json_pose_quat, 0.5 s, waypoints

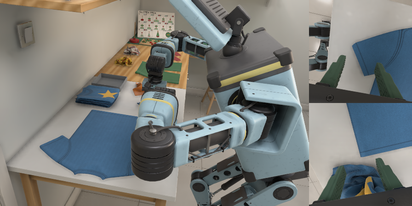R 412 -158 110, 0 -1 -100, 100 -1 0, 56. L 339 155 105, -1 1 -100, 100 -1 -1, 54. Base. Camera 293 874 691, 9 -87 -49, -98 -15 9
{"right": {"position": [0.412, -0.158, 0.110], "rotation": [0.002, 0.711, 0.703, -0.004], "gripper": 0.056}, "left": {"position": [0.339, 0.155, 0.105], "rotation": [0.004, -0.712, -0.703, -0.001], "gripper": 0.054}, "base": [0.000, 0.000, 0.000]}

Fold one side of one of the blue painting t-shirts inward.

{"right": {"position": [0.422, -0.162, 0.026], "rotation": [0.003, 0.711, 0.703, -0.003], "gripper": 0.035}, "left": {"position": [0.342, 0.156, 0.021], "rotation": [-0.001, -0.708, -0.706, -0.002], "gripper": 0.035}}
